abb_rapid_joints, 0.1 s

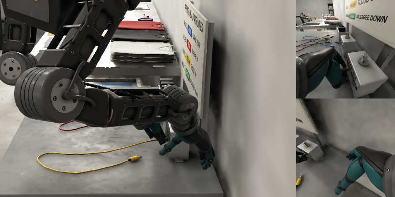R joints -52 14 3 132 22 -47 37, 241 -211 102, -3 53 -85, 90 -36 -26, 96, tips 15 -12 123, 21 106 124, 4 106 125, -13 107 122. L joints -15 1 -46 92 -59 -69 132, 357 9 34, 47 -28 -84, -51 -86 0, 1, tips 13 -35 106, 18 -58 110, 6 -45 63, -10 -43 55. Torso joints 586. Base. Camera -558 -1109 666, 57 76 -32, 80 -60 2
T_ROB_R: MoveAbsJ [-52.4,13.9,2.5,132.0,21.6,-46.8,37.4], vmax, fine, tool0;
T_ROB_R: g_MoveTo 96.0;
T_ROB_R: Set_thumb [14.9,-12.0,123.1];
T_ROB_R: Set_index [21.1,105.6,124.2];
T_ROB_R: Set_middle [3.9,106.3,125.3];
T_ROB_R: Set_ring [-12.5,106.7,121.6];
T_ROB_L: MoveAbsJ [-15.3,1.3,-46.3,91.5,-58.6,-69.3,131.6], vmax, fine, tool0;
T_ROB_L: g_MoveTo 1.3;
T_ROB_L: Set_thumb [12.7,-35.1,105.9];
T_ROB_L: Set_index [18.1,-57.7,109.9];
T_ROB_L: Set_middle [6.2,-45.1,62.8];
T_ROB_L: Set_ring [-9.9,-43.1,55.5];
Set_torso [585.9];
Set_base [0.0,0.0,0.0];

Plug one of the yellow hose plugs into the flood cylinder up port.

T_ROB_R: MoveAbsJ [-52.4,13.8,2.4,131.8,21.5,-46.7,37.4], vmax, fine, tool0;
T_ROB_L: MoveAbsJ [-14.8,3.3,-47.7,93.8,-56.8,-70.9,131.1], vmax, fine, tool0;
T_ROB_L: g_MoveTo 8.3;
T_ROB_L: Set_thumb [13.3,-29.2,106.4];
T_ROB_L: Set_index [17.0,-64.3,108.3];
T_ROB_L: Set_middle [6.3,-44.6,64.4];
T_ROB_L: Set_ring [-9.9,-42.4,55.9];
Set_base [0.0,-0.1,0.0];
